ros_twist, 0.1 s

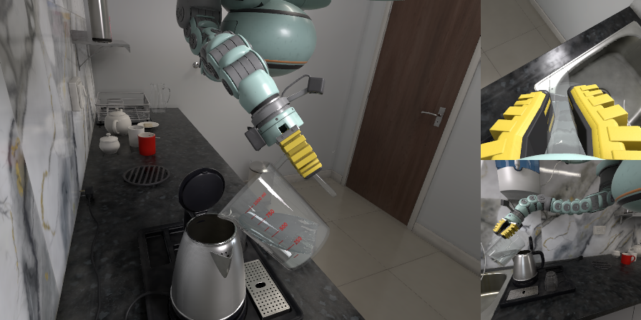R 218 597 351, -44 56 -71, 47 81 34, 13. Camera 496 925 530, -39 -83 -39, -92 39 8

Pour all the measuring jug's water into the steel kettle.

twist: {linear: {x: 0.034, y: -0.003, z: 0.009}, angular: {x: 0.13, y: 0.18, z: 0.01}}
gripper: {position: 0.006}
